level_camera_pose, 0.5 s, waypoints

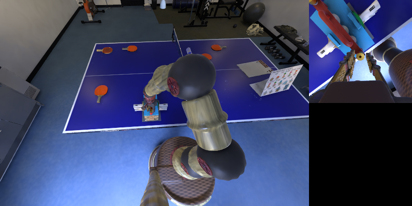R -28 807 388, 0 100 1, 84 0 -54, 36. Base. Head -3 60. Camera 1038, 0 87 49, 100 0 0
R493702347500600501584500446036 B500500500 E500500

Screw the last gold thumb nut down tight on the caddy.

R493702347500600500587500550036 B501500500
